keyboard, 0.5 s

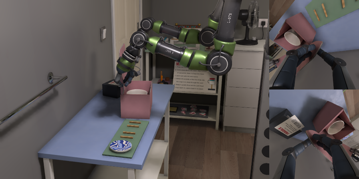R -20 486 1871, -22 88 -42, 60 -21 -77, 4, tips 0 -12 144, 12 4 144, -12 14 147. L -59 486 1492, -11 89 45, -75 22 -62, 5, tips 0 13 145, 12 -5 145, -12 -13 147. Base. Camera 702, -1 33 94, 100 2 0

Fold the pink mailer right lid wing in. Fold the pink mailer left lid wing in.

R> d30 f1 s26 k3 e20 l2 x4 middle 0 -1 0 L> d34 f1 w19 i3 q20 l2 x5 index 0 2 -1 middle 0 3 -1
